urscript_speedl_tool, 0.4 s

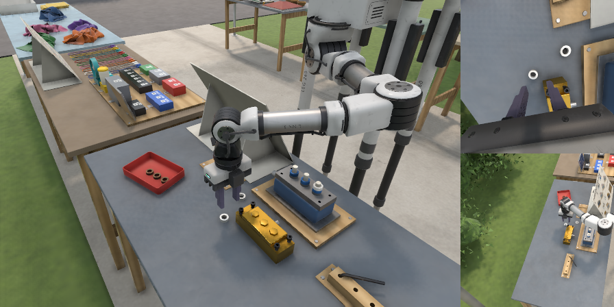R -3 561 582, 1 100 1, 82 -1 58, 38. Base. Camera 639, 0 58 82, 100 0 0

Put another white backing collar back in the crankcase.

speedl(in_tool([0.010, -0.013, 0.067, 0.00, 0.00, 0.00]), a=5)
rq_move(167)
set_base([0.000, 0.000, 0.000])
